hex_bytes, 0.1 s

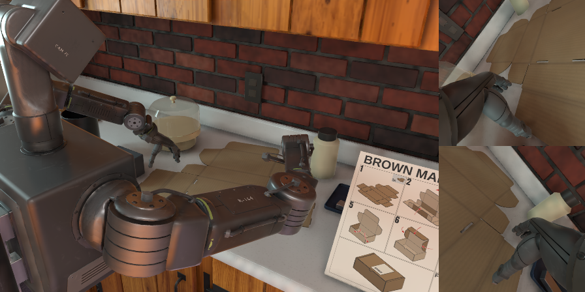R 216 647 968, -3 100 -8, 36 9 93, 81, tips 13 -10 103, 18 89 104, 3 90 105, -11 90 102, -24 88 86. L -186 646 1130, -8 100 -5, -84 -9 -54, 81, tips 12 10 103, 18 -89 104, 4 -90 105, -10 -90 102, -24 -88 86. Base. Camera 1589, 0 46 89, 100 0 0

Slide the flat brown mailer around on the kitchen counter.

7FF80586580080080000080080080080080080080080080080080080080080080080280285A800800800000800800800800800800800800800800800800800800800800800800
